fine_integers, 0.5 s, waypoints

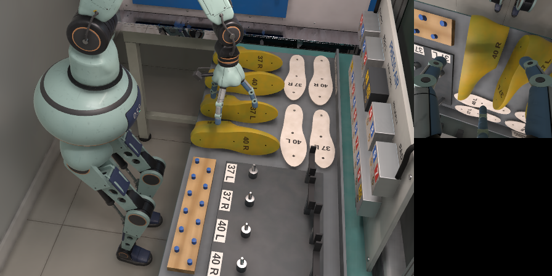R 378 -27 136, 7 -15 -99, 27 95 -13, 142, tips 0 -80 147, 69 40 147, -69 40 147. Base. Camera 484 -1076 1137, -11 67 -74, 99 17 0
37752,-2654,13593,4080,30201,-2217,14210,0,-7964,14703,6872,3984,14700,-6875,3984,14698,0,0,0

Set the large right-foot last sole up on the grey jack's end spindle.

37956,-3355,10142,3769,30332,-2057,14210,0,-8071,14705,6923,3974,14672,-6923,3974,14672,-19,-25,-1
